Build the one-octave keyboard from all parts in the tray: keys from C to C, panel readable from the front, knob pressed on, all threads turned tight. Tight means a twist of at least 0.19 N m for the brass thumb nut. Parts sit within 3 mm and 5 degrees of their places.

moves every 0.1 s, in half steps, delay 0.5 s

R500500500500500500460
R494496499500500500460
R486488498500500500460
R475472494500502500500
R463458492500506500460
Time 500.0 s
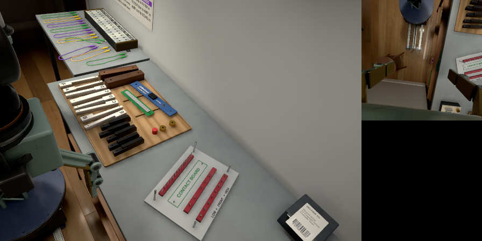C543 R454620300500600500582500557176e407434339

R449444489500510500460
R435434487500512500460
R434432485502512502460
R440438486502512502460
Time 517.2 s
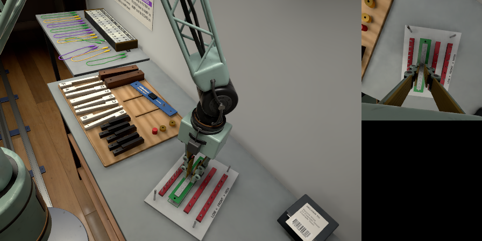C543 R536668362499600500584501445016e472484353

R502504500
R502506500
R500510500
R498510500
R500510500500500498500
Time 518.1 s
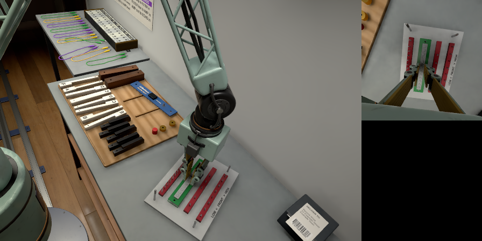C543 R536670362499600500584500445016e474486354

hold
R500500502500500500510
R500500502500500500504
R500500500
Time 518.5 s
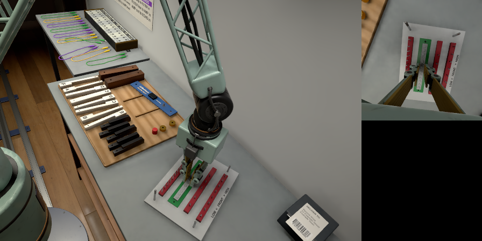C543 R535673362500600500584500445016e475486354

hold
hold
hold
hold
hold
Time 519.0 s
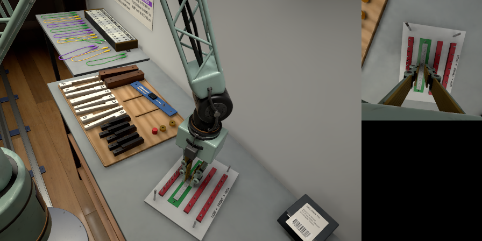C543 R535673362500600500584500445023e476487354

R500486500
R498468502500498500500
R488444512500494500500
R474434524500488500500
R446438544500474502500
R427452561500456502500
R412470577500436502500
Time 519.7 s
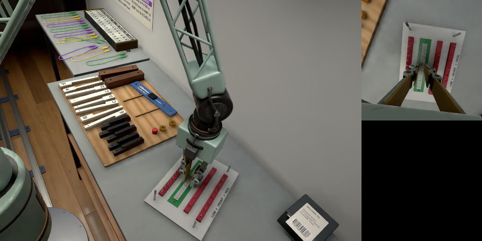C543 R535672362500600500584500445020e475486354

R406482580500420502500
R401494583502410502500
R399498582501408504500
R399500582501408504500
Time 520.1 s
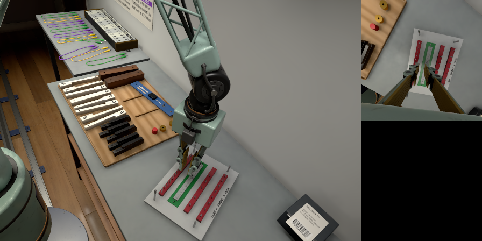C543 R530659367501600500589499454020e462478355

R401502583503408507500
R401502583503410507500
R401504583503410507500
R401502581503410507500
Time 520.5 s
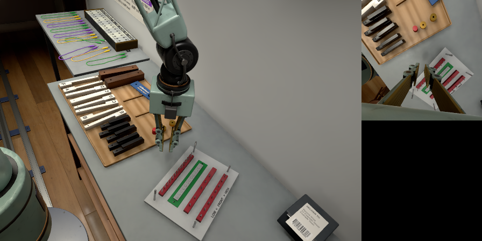C543 R510655383502600499600498507020e447472364

R402500579503412507500
R406500580503414507500
R408502576505416507500
R408506576505420507500
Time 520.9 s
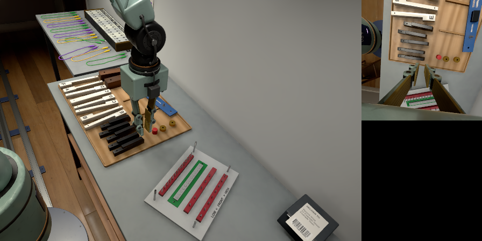C543 R490655401502600498574500568020e436469372

R409506574503424507500
R411512574503436507500
R415520571503452507500
R427530561505468507500
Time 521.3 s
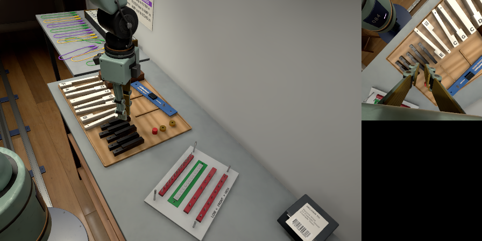C543 R470654418503600497519502598020e425467381

R446540546505484505500
R467542527505494505500
R484536511
R496522501
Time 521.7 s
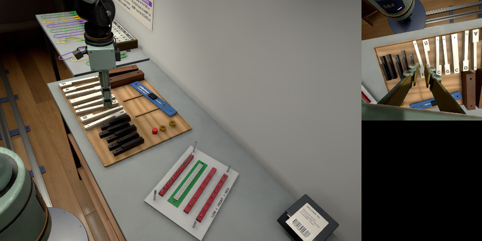C543 R451656434503600498465503594020e416468389

hold
hold
hold
R500508500
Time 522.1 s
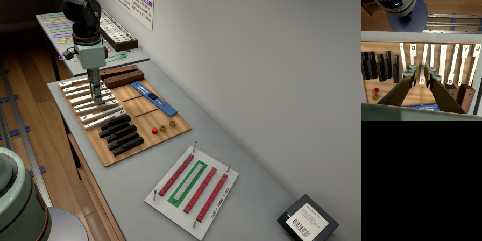C543 R439663444502600499451502587020e414471401

R500514500
R500522502
R500524502
R500524500
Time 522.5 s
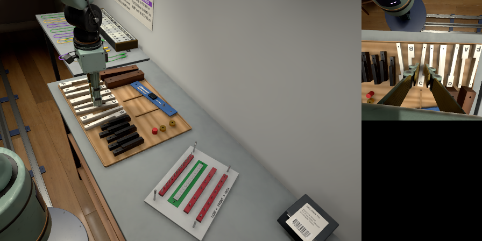C543 R438666444500600500451500587020e416473403

R500518500
R500512500
R500508500
R500504500
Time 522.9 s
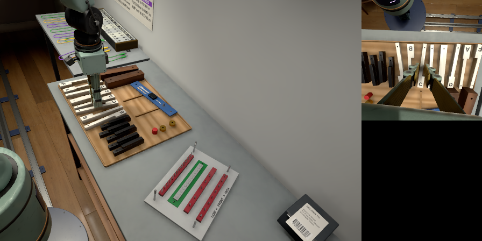C543 R438668444500600500451500587020e417474406

hold
hold
R500500500500500500488
hold
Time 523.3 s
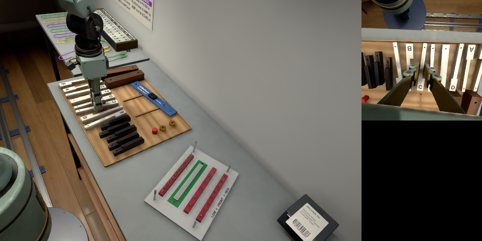C543 R438673444500600500451500587020e420477410

hold
hold
hold
hold
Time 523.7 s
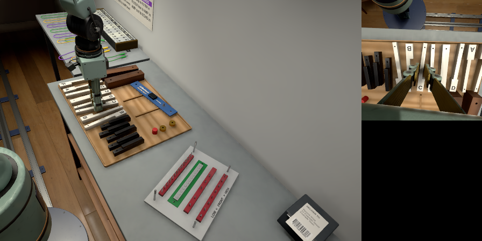C543 R438673444500600500451500587020e420477410

hold
R500500500500500500490
hold
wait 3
R500486500
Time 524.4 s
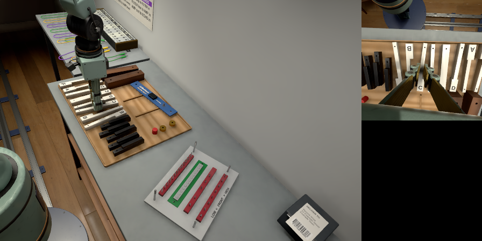C543 R438673444500600500451500587012e420477410

R502466498
R508442491500502502500
R517428481500504502500
R533426459500508500500
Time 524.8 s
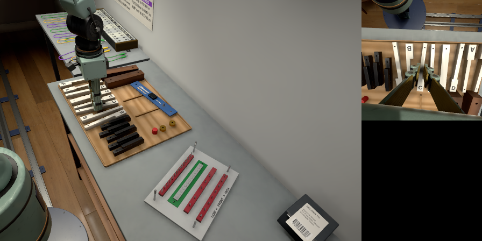C543 R438673444500600500451500587012e420477410

R551438440498512500500
R565458424498520500500
R573474415496526499500
R574486411494530497500
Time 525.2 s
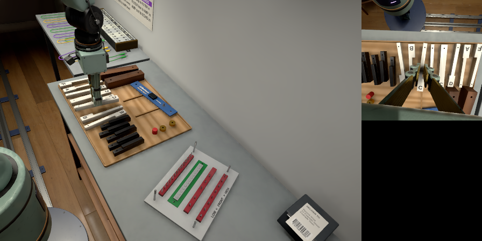C543 R440664443500600501452499588012e417473403

R574494411494530497500
R573500413494530497500
R573502413493530495500
R573502413493530495500
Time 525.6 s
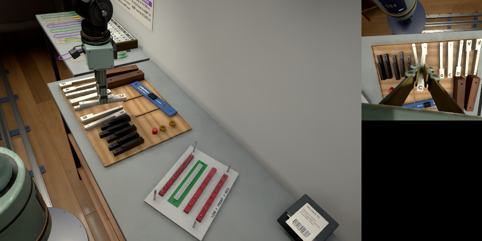C543 R451653430498600503462497592012e415466384

R574502411492530497500
R576502407494532497500
R576502407494532497500
R576502407492532497500
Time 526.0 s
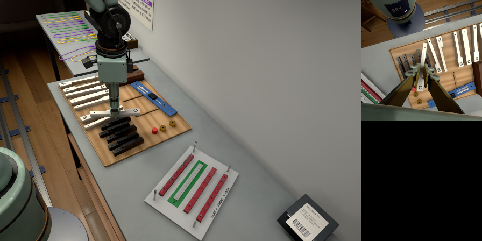C543 R466651412498600503483496598012e421465373

R579502406492532497500
R581502402492534497500
R584502400492534497500
R584502398492536497500
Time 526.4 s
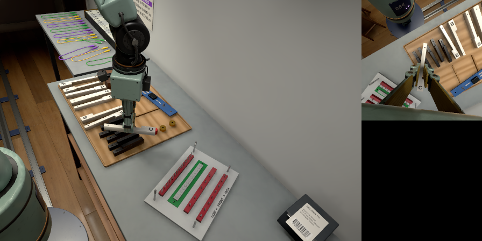C543 R482651393498600503505497600012e428465365

R584504398494532497500
R584506400494530497500
R581512406494522497500
R573518413492516497500
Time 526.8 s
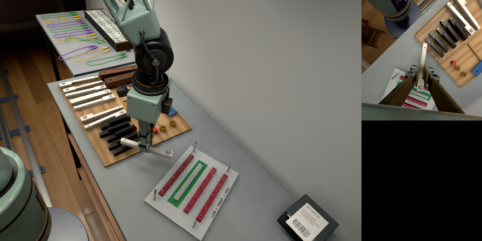C543 R498651374498600503529497596012e437467357

R559528429
R543536446494504497500
R525538470
R508532487
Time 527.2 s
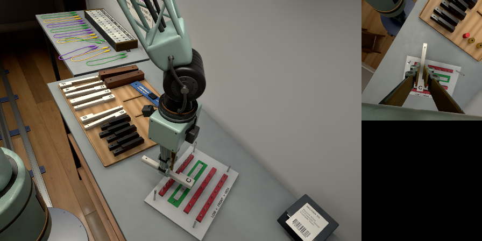C543 R516652353499600503550498587012e447470347

R500520498
hold
hold
hold
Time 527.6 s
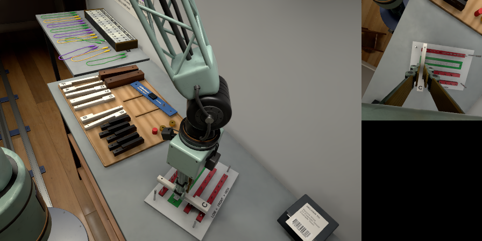C543 R527657339499600501554499584012e459476340

hold
R500504500
R500506500
R500510500
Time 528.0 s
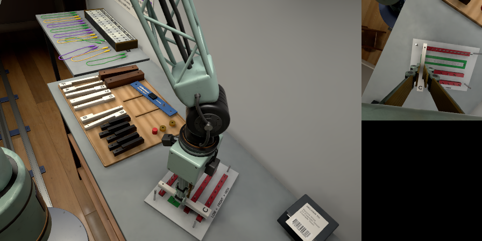C543 R528661339500600500554500584012e463478340

R500510500
R500512500
R500510500
R500512500
R500510500
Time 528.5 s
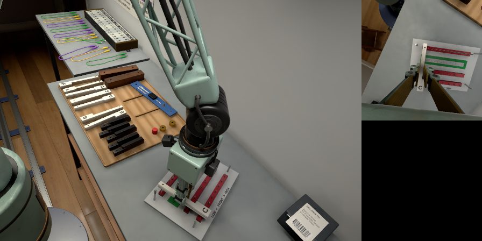C543 R528661339500600500554500584012e463478340

R500510500
R500510500
R500512500
R500512500
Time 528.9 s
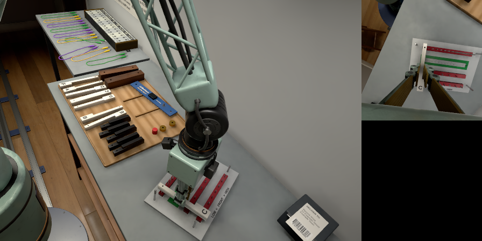C543 R528664339500600500554500584012e465479340

R500510500
R500510500
hold
hold
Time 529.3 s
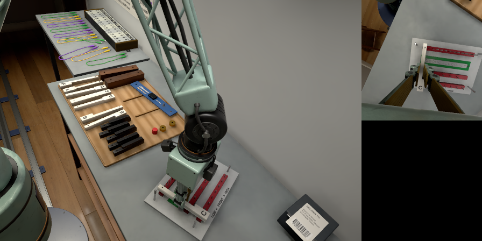C543 R528666339500600500554500584012e467480340

hold
hold
hold
R500502500
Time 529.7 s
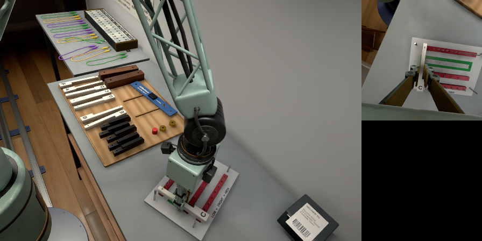C543 R528668339500600500554500584012e469482340

hold
hold
hold
R500500500
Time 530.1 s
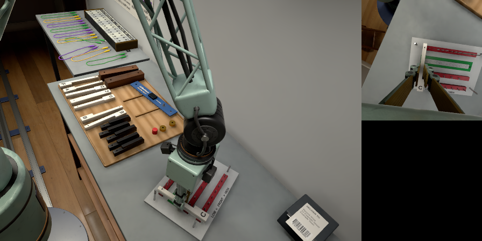C543 R528669339500600500554500584012e469482340

hold
hold
hold
R500500500500500500510
R500500500500500500505
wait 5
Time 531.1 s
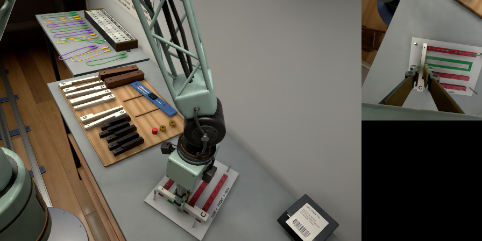C543 R528668339500600500554500584012e469482340

hold
hold
R500498500
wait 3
R500488500
R497474504
R483460519
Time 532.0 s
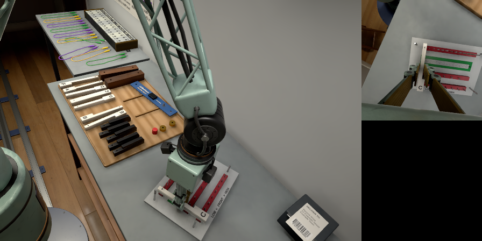C543 R528668339500600500554500584017e469482340

R469456539500498500500
R447462564500494500500
R431476584500490500505
R421486594502484502500
R419492596502478502500
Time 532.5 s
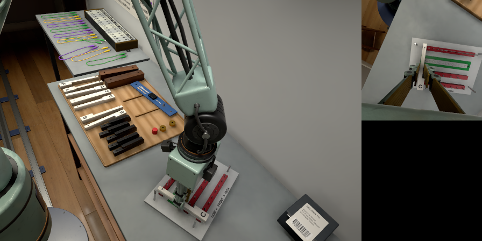C543 R527666339500600500554500584017e466480340

R419498596504472503500
R417502598504470503500
R419502596503470505500
R417500598503470505500
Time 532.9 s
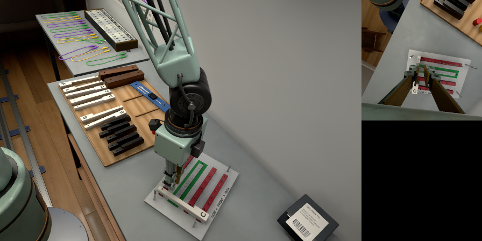C543 R517658351501600499551500586017e454473347

R421500596505470505500
R422500592505470505500
R424502591505470505500
R422502590505472505500
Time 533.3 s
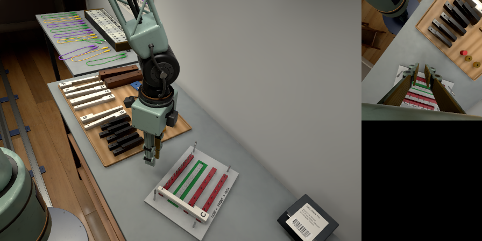C543 R501657372502600498534501594022e443469358

R424502589505472505500
R426502589505472505500
R424500589505472505500
R424500589505472507500
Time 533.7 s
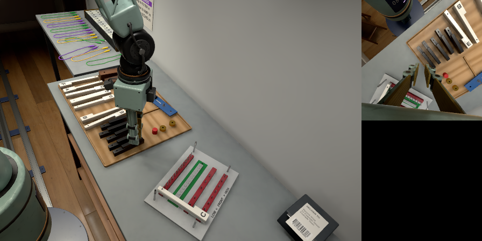C543 R484657392502600498513502599022e434468369

R424500589505472507500
R424502591505472505500
R421502594505472505500
R419502596505470507500
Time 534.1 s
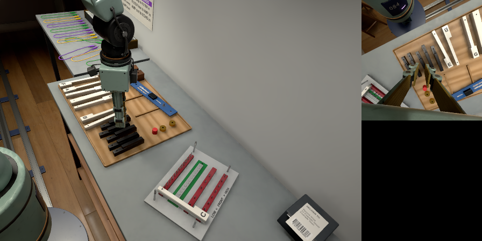C543 R468657411502600498493502600022e426467378

R419502598505470507500
R419504598505474505500
R419508598505480505500
R424514591505486507500
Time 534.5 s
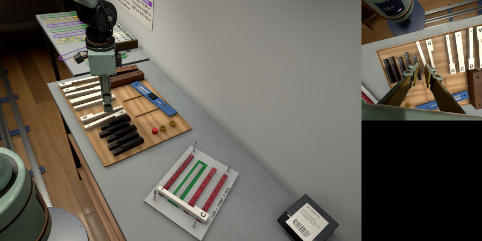C543 R453657429502600498473503596022e418468388

R434520580503490507500
R447528562
R464534543
R482532521505500505500
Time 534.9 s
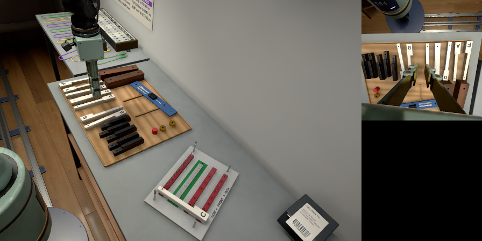C543 R436657450503600498454503589022e409470399

R494524509
R500512502
R500504500
hold
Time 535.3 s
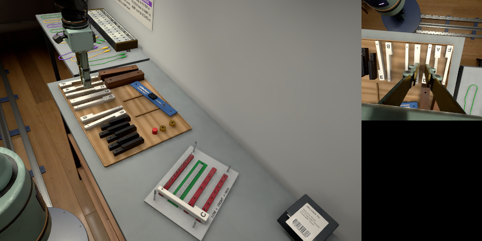C543 R422661466502600498447503585022e403474412

hold
R500506502
R500514502
R502522500
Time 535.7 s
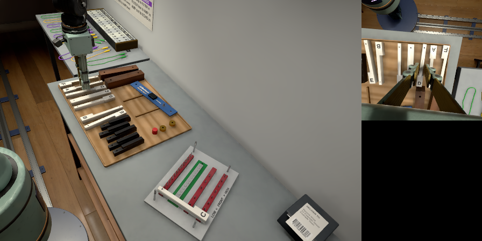C543 R420666469500600499447501585022e404477417

R500524500
R500522500
R500520500
R500512498
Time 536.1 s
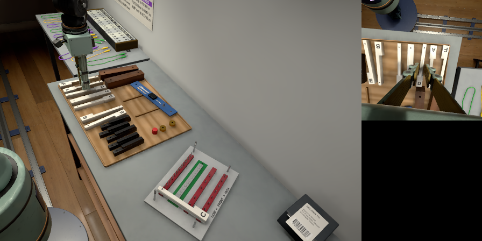C543 R420666469500600500447500585022e405477417

R500508500
hold
hold
R500500500502500500486
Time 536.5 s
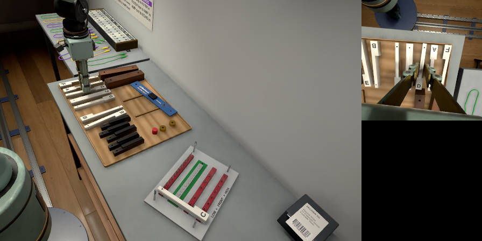C543 R420671470500600500447500585022e406480421

hold
hold
hold
hold
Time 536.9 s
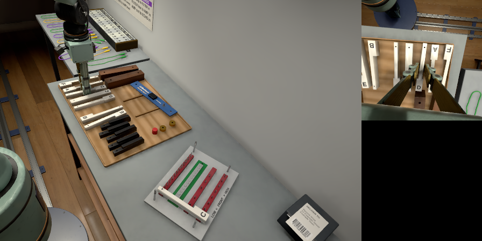C543 R420673470500600500447500585022e406481423

hold
hold
hold
R500484500
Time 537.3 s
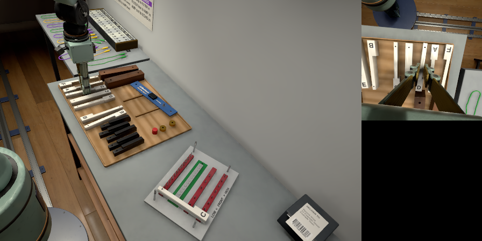C543 R420673469499600501447499585013e407481423

R500466498
R508442491
R517428481498502500500
R537426460498506500500
R555438438498510500500
R572458421498516500500
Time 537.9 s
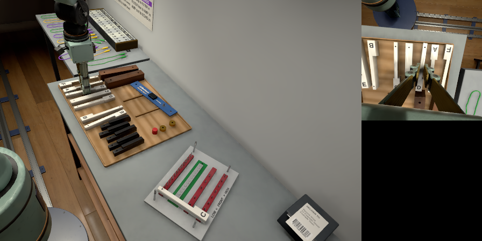C543 R420672470499600501447499585013e406480422

R582472410498522498500
R585488407496526497500
R585496407494528497500
R582502408493528495500
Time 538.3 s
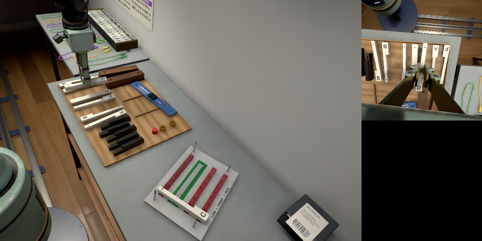C543 R424658465500600501449499586013e405472407

R580502410493528495500
R580502410495528495500
R580502412495528495500
R580500412495528495500
